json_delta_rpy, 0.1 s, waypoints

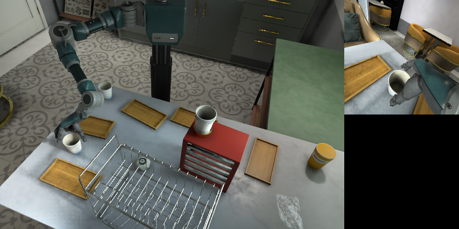R 589 -394 83, 32 -4 -95, 5 -100 6, 95, tips 15 -8 124, 24 102 126, 6 102 125, -10 40 66, -22 39 60. Base. Camera 1241 6 947, -69 5 -73, 2 100 5

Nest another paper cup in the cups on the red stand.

{"arm": {"position": {"x": -0.4, "y": 0.4, "z": 0.0}, "rotation": {"roll": 0.1, "pitch": 0.4, "yaw": 0.7}, "grip": 0.72, "thumb": {"thumb_x": 0.1, "thumb_y": 14.4, "thumb_z": -0.1}, "index": {"index_x": -0.1, "index_y": -13.5, "index_z": -0.2}, "middle": {"middle_x": 0.0, "middle_y": -15.6, "middle_z": 0.0}, "ring": {"ring_x": 0.0, "ring_y": 0.0, "ring_z": -0.1}, "little": {"little_x": 0.2, "little_y": 0.0, "little_z": 0.1}}}
